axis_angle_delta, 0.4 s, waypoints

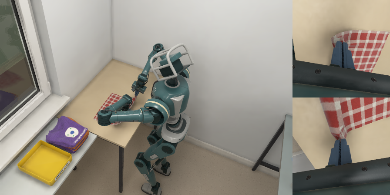R 345 -145 107, 22 -5 -97, 97 1 22, 2. L 341 143 106, 22 8 -97, 98 -4 21, 2. Base. Camera -294 1312 1649, 25 -67 -70, -91 -42 7

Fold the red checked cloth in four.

right position: 4.4 0.2 1.1; rotation: 0.06 0.97 0.25 5.7; gripper: 0.0
left position: 3.8 0.3 1.2; rotation: -0.28 0.90 0.33 5.8; gripper: 0.0
base: 0.0 0.0 0.0
